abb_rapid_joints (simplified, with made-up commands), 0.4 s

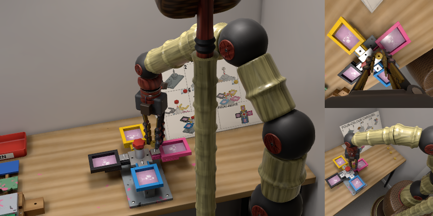R joints -33 -3 32 94 0 56 -116, 457 274 126, 1 0 -100, -52 -85 -1, 23. Torso joints 121. Camera -799 341 1059, 84 -7 -54, -11 -99 -5
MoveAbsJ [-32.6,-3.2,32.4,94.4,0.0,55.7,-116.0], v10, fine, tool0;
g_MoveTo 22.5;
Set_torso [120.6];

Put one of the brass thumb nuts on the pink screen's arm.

MoveAbsJ [-32.6,-2.7,32.7,94.3,0.0,55.3,-116.0], v10, fine, tool0;
g_MoveTo 12.8;
